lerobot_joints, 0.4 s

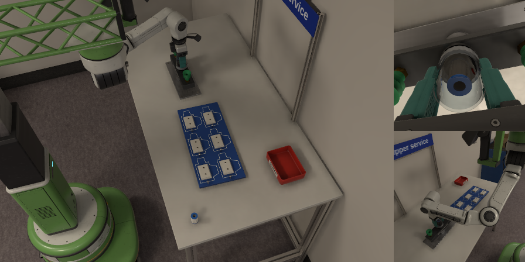R joints -96 56 73 84 -54 -100 -160, 653 400 115, 0 0 -100, 1 -100 0, 51. Torso joints 552. Base. Camera 395 -985 1348, 14 60 -79, 96 -27 -4
{"j1.pos": -95.9, "j2.pos": 56.1, "j3.pos": 73.4, "j4.pos": 83.5, "j5.pos": -53.8, "j6.pos": -99.8, "j7.pos": -159.6, "grip.pos": 54, "t1.pos": 552.1, "forward.pos": 0.0, "left.pos": 0.0, "turn_left.pos": 0.0}

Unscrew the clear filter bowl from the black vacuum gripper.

{"j1.pos": -95.7, "j2.pos": 56.1, "j3.pos": 73.3, "j4.pos": 83.1, "j5.pos": -54.1, "j6.pos": -99.9, "j7.pos": -159.4, "grip.pos": 70, "t1.pos": 552.1, "forward.pos": 0.0, "left.pos": 0.0, "turn_left.pos": 0.0}
